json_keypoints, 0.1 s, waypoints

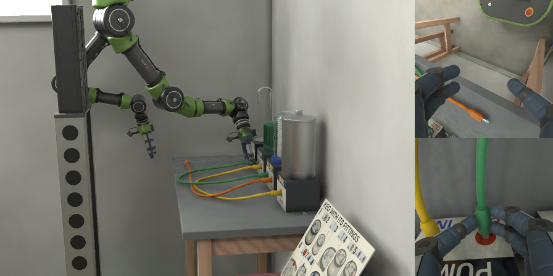R 617 -34 919, 20 1 -98, -3 100 0, 12, tips 0 -15 144, 12 14 146, -12 13 146. L 191 190 916, 24 -44 -86, -4 88 -46, 59, tips 0 38 145, 12 -37 147, -12 -38 146. Base. Camera 250 -2349 1519, 8 98 -21, 100 -8 -2
{"right": {"points": [593.3, -35.0, 1036.9, 617.5, -49.8, 919.2, 616.6, -18.2, 919.3], "thumb": [0.0, -14.7, 144.1], "index": [11.5, 14.5, 146.4], "middle": [-11.5, 13.5, 145.8]}, "left": {"points": [162.0, 242.8, 1020.0, 189.1, 224.5, 898.0, 192.3, 155.0, 934.5], "thumb": [0.0, 38.2, 145.1], "index": [11.5, -37.5, 146.7], "middle": [-11.5, -37.5, 146.5]}, "base": [0.0, 0.0, 0.000]}

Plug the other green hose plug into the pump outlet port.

{"right": {"points": [594.7, -35.0, 1036.6, 618.9, -44.3, 919.0, 618.4, -23.7, 919.1], "thumb": [0.0, 10.3, 131.1], "index": [11.5, -10.6, 133.4], "middle": [-11.5, -10.6, 132.8]}, "left": {"points": [163.6, 242.1, 1020.4, 190.0, 224.8, 898.1, 192.6, 154.3, 934.3], "thumb": [0.0, 38.5, 145.1], "index": [11.5, -37.6, 146.7], "middle": [-11.5, -37.8, 146.5]}, "base": [0.3, -0.4, 0.000]}
